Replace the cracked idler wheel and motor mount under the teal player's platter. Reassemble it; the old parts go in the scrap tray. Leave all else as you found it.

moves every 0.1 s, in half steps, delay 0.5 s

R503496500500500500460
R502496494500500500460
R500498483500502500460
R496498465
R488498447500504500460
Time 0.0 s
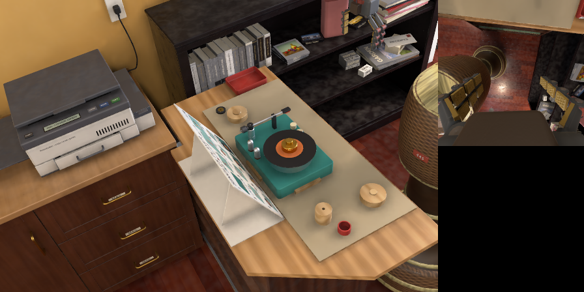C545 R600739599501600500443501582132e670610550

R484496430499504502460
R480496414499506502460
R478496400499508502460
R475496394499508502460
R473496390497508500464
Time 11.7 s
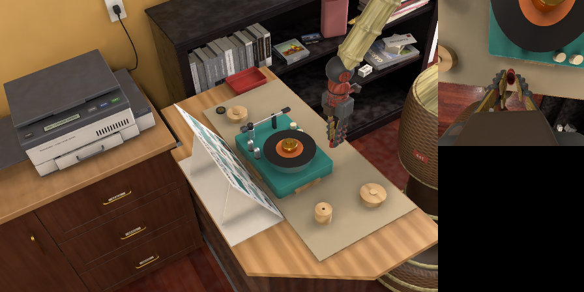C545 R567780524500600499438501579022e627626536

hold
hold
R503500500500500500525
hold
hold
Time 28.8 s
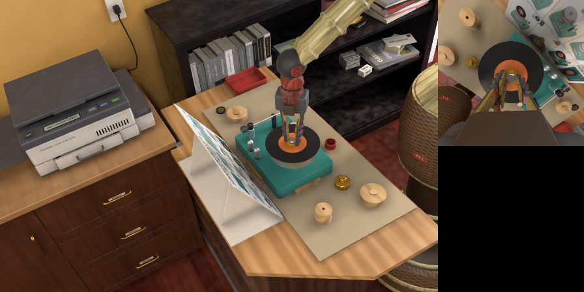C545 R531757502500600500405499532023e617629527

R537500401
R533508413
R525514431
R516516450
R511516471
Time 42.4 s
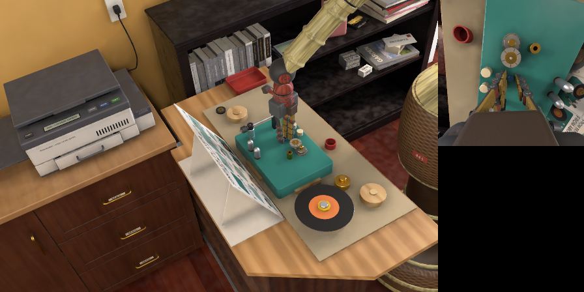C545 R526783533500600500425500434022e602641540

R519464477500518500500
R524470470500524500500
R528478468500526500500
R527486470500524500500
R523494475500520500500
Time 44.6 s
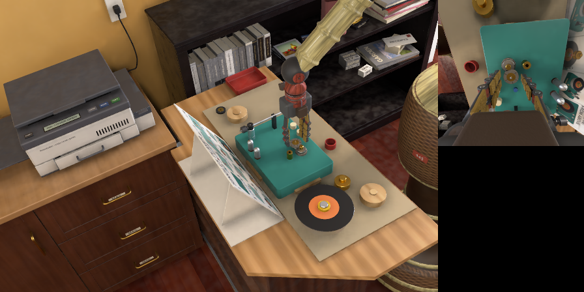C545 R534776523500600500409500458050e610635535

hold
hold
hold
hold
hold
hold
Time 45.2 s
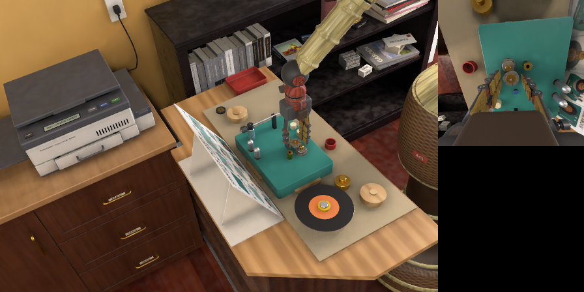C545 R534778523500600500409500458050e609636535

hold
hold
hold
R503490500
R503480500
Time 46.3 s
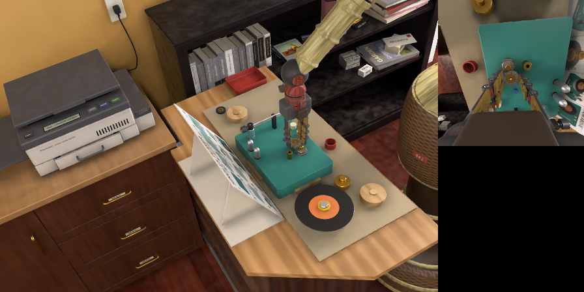C545 R534776523500600500409500458038e611634535

R471472578500528500500
R466482592500532500500
R464492602500538500500
R461494610502540501500
R460496611502542501500
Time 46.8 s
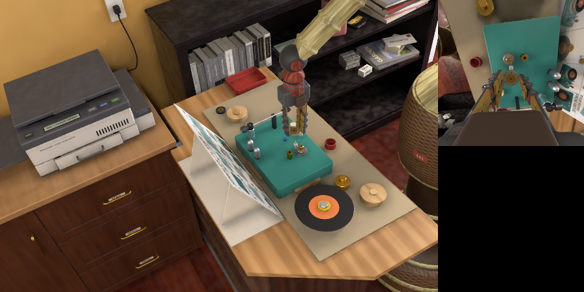C545 R532765528500600500406500466038e614630539

R461496612502540501500
R461496612502540501500
R460496611502540501500
R460496611503542500500
R460496611502542501500
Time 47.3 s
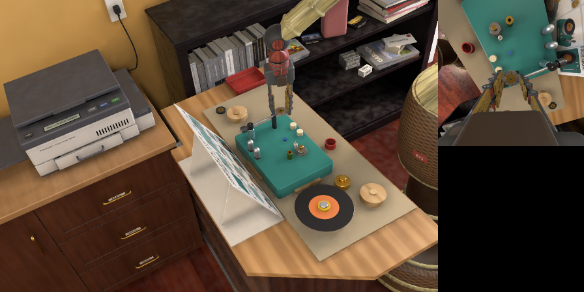C545 R522762553500600499400500496038e608634550

R460496611502542501500
R461496612502542501500
R460496611502540501500
R460496611502540501500
R461502610502542501500
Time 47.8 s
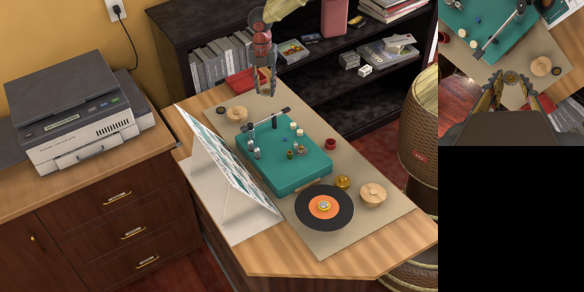C545 R511762581501600499405501531038e600642564

R461510610503540502500
R465522600503536502500
R469532588502532501500
R477544567500526503500
R483552552500520503500
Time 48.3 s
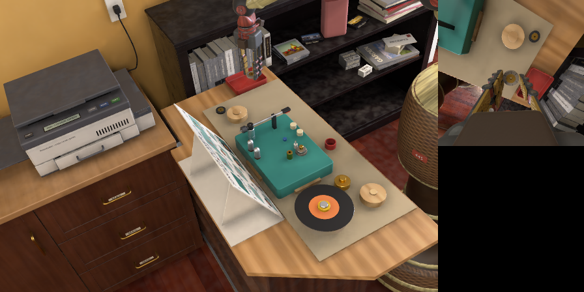C545 R501762607501600499420501560038e593652575

R491558530503512502500
R496562516502508501500
R498564506
R502562501
R503556500
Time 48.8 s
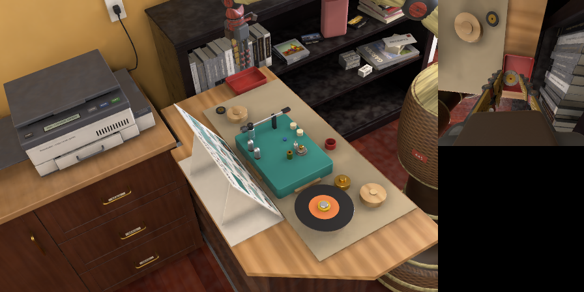C545 R491769631501600499442501581038e584673588

R504550498
R504540498
R504528498
R504514498
R506508499
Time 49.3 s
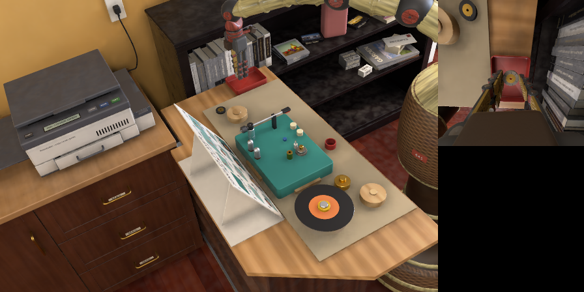C545 R489787636501600500448501585038e580687592

hold
hold
hold
hold
R504496498500500500510
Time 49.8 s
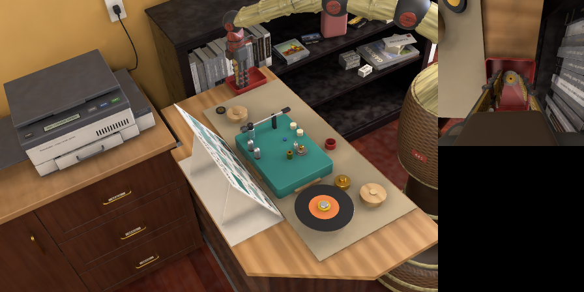C545 R489796636500600500447500585038e579691593

R504496498500500500508
hold
hold
hold
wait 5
R503492500
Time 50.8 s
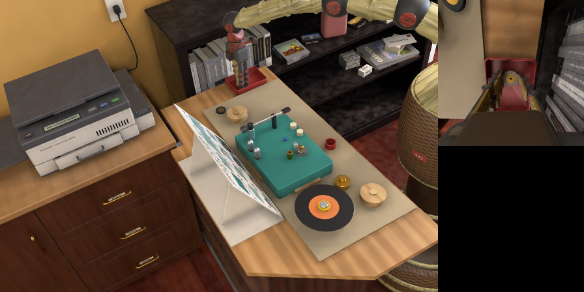C545 R489796636500600500447500585038e579691593

R503484500
R503470500
R506456499
R507442493502500501497
R512430484502498501500
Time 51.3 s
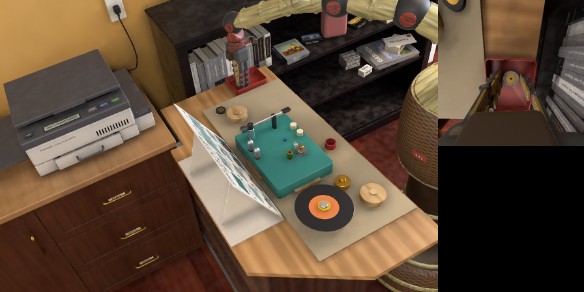C545 R489796636500600500447501585046e579691593

R516420467500494500500
R523414450498488499500
R529416432498486499497
R534420418500482500500
R540434406500480500500
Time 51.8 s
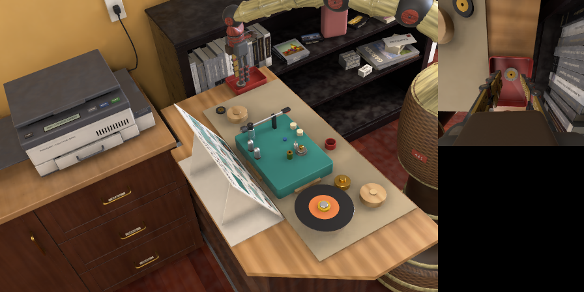C545 R490786634500600500447499585046e581683591

R543448398498478499500
R545464392500478497500
R546476391500478497500
R546486391498478499500
R547492393498478499500
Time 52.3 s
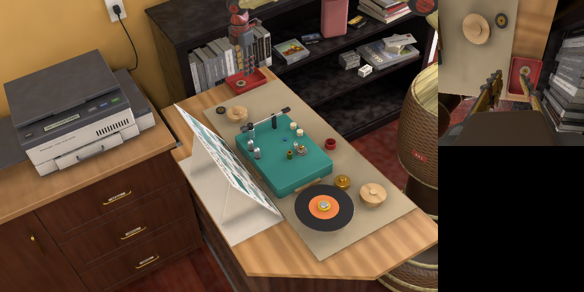C545 R497767617499600501436499577043e590659580

R547496393498476499500
R545496392498476499500
R546496391498478499500
R545496392498478499500
R545496392498478499500
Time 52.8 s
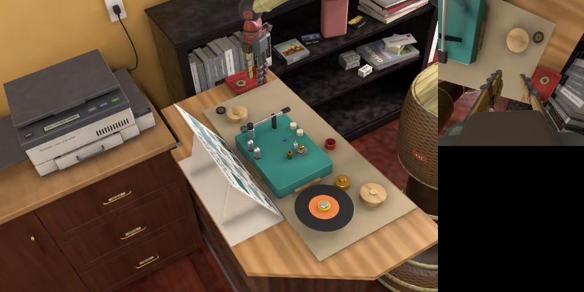C545 R507762593499600501424499565043e598646569

R545496392498478499500
R547496393498478499500
R547496393498476499500
R545500392498476499500
R545508392498478499500
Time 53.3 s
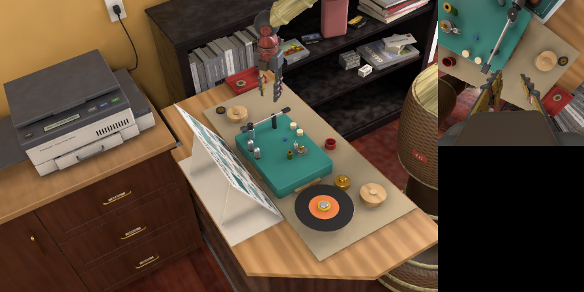C545 R518762566499600501413499549043e606636556

R543518398498480499500
R539530408498480499500
R535540424498484499500
R526544440498488499500
R519540460497492500500
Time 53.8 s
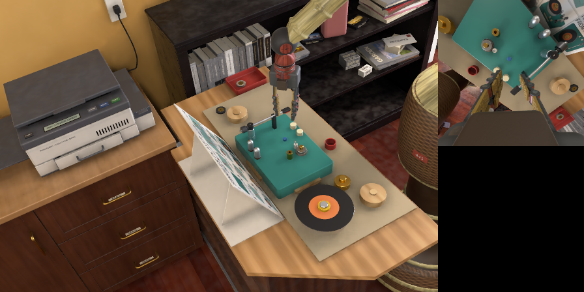C545 R529762539500600501405499530043e614631544

R513534475497494500500
R508524489
R505514493500498500500
R502506497
hold
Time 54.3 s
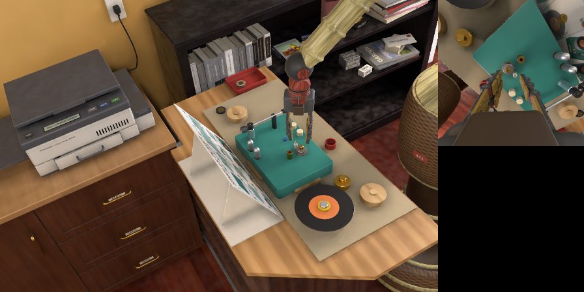C545 R538772518500600500401500516043e614632534

hold
R503496502
hold
hold
hold
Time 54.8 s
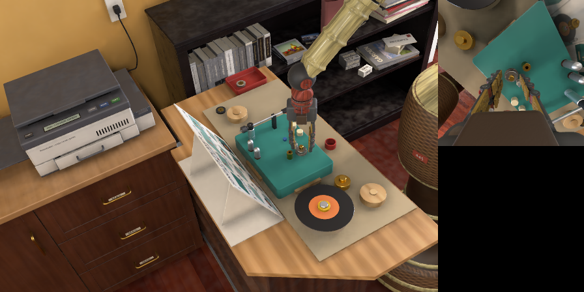C545 R538777517500600500401500514043e613634532

R501504498
R501512498
R503516500
R503512500
hold
hold
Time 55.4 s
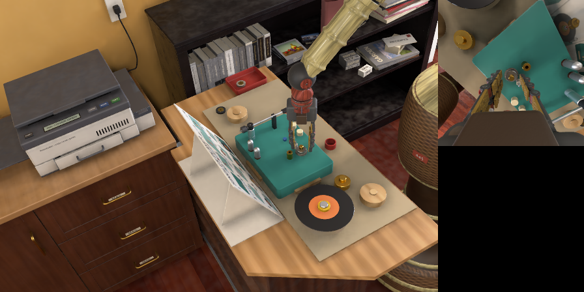C545 R538777517500600500401500514043e612634532

R503496500500500500478
hold
hold
hold
hold
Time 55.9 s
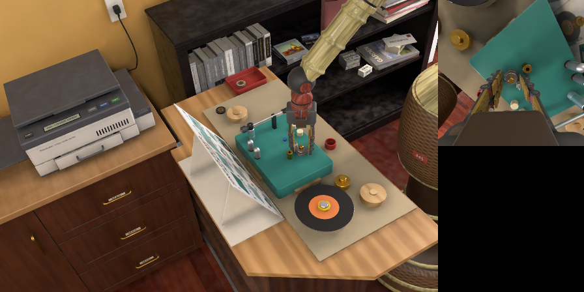C545 R538780517500600500401500514043e611636532

hold
hold
hold
hold
hold
R503488502
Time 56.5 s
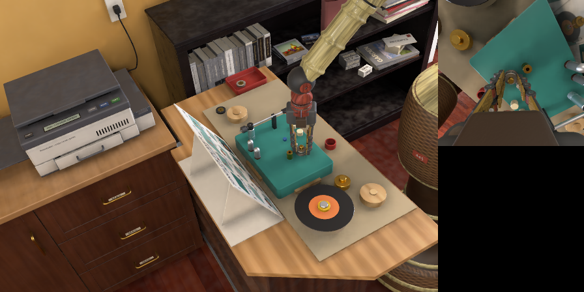C545 R538780517500600500401500514031e611636532

R504476501
R503464500
R502460497
R503460485
R505466472
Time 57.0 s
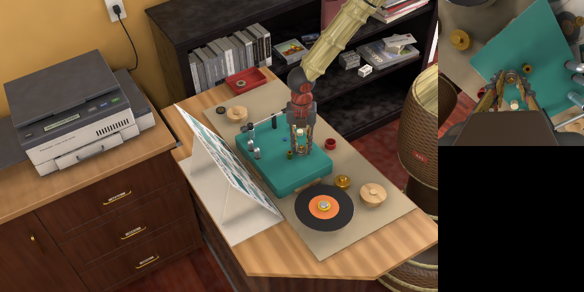C545 R538780517500600500401500514030e611636532

R506480457
R506494450
R508510451
R506518460
R507520470
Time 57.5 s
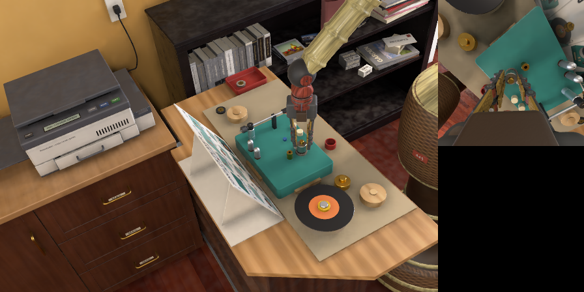C545 R539772514500600500401500514030e615632532

R504516478
R504512488
R502508497
R502502501499502502500
hold
